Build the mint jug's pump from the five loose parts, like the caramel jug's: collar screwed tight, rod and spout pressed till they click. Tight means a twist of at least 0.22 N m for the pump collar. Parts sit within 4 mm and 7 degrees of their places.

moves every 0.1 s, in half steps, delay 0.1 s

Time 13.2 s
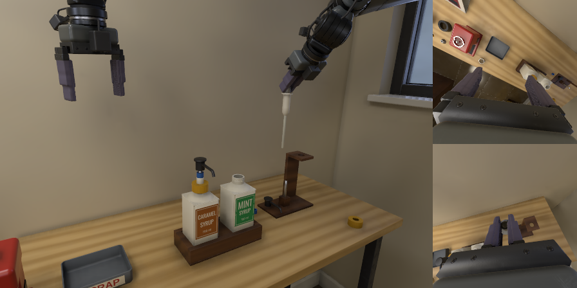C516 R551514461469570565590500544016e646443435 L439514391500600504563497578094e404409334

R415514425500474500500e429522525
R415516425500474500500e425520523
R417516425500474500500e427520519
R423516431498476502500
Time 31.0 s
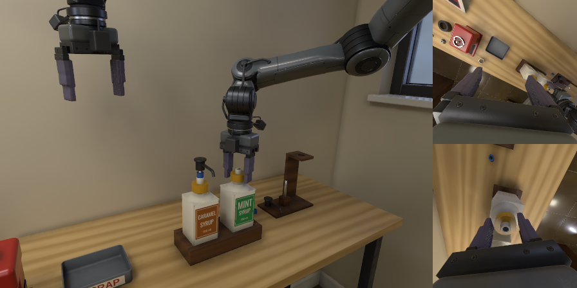C516 R516574428500600500586500449052e587487422 L439514391500600504563497578094e404409334

R498500500500394500500
R498498500500394500500
R498498500500394500500
R500500500500394500500
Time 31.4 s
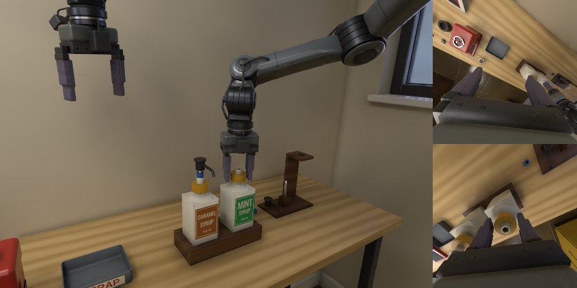C516 R516574428500600500596500528052e585481427 L439514391500600504563497578094e404409334

R500500498500394500500
R500500498498394500500
R500500500500394500500
R500500500500394500500
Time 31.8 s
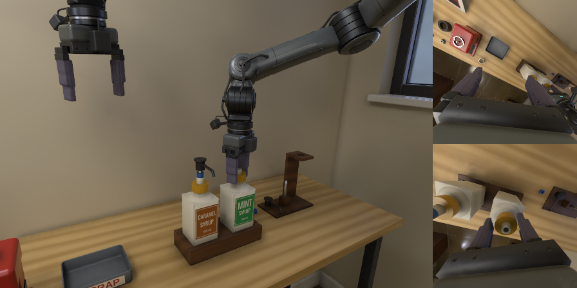C516 R516574427500600500545500589052e583474430 L439514391500600504563497578094e404409334

R500500498500394500500
R500500500500394500500
R502500500500396500500
R500498500500394500500
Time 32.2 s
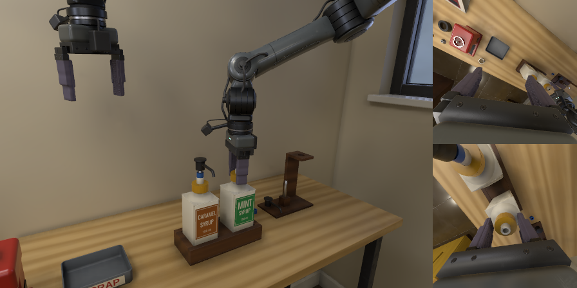C516 R516574427500600500465500594052e579467433 L439514391500600504563497578094e404409334

R500498498500398498500
R502500500500416498500
R500500500498436500500
R500500502498466500500
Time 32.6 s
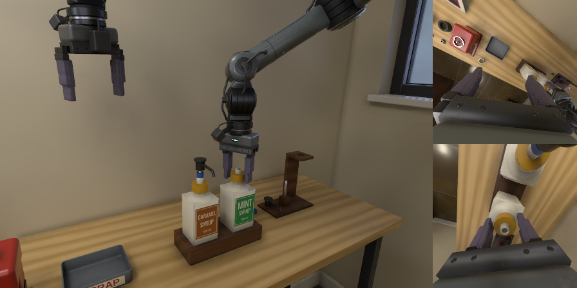C516 R516573427501600501411500546052e574460435 L439514391500600504563497578094e404409334

R500500500500490500500
hold
R500500500500500500484
hold
